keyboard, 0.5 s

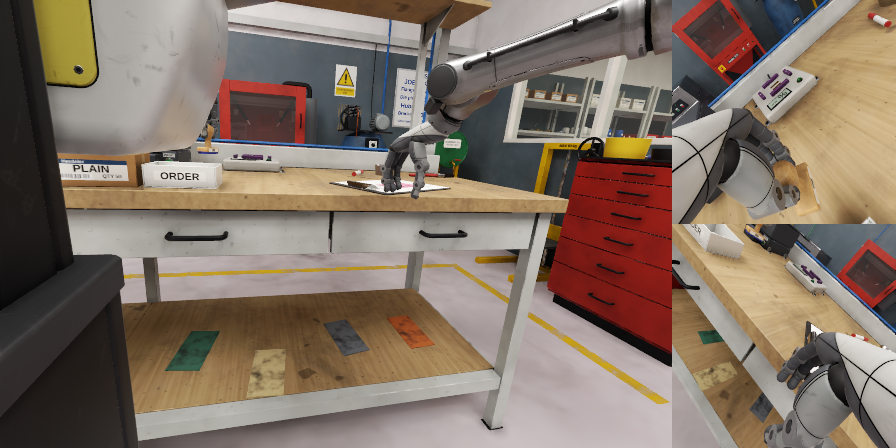R 148 85 673, -3 100 4, -57 -5 82, 53, tips 13 16 134, 25 86 136, 7 86 136, -11 86 132. L -345 -7 867, 0 100 0, 5 0 -100, 16, tips 16 -32 134, 25 -66 135, 6 -64 136, -11 -60 131. Camera 967, 1 25 97, 100 -6 0

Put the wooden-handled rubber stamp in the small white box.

R> s1 L> a6 r11 s95 e19 x15 thumb 0 -4 -2 index 0 2 -1 middle -1 1 -1
